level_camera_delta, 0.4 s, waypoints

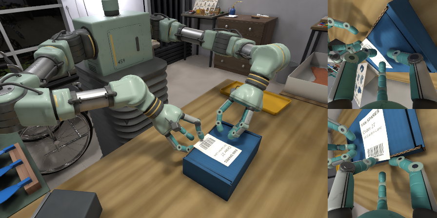R 72 415 444, 70 71 -6, -70 71 7, 34, tips 0 -25 147, 22 12 146, -22 12 146. L 178 393 450, -47 82 -33, 69 57 45, 27, tips 0 20 146, 19 -11 147, -19 -11 147. Base. Camera 485, -3 56 83, 100 5 0

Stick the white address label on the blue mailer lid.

R501494501500500500504t500500500i507499502m500501500 L498507501501500501510t500515505i501500500m500500500 B500500500
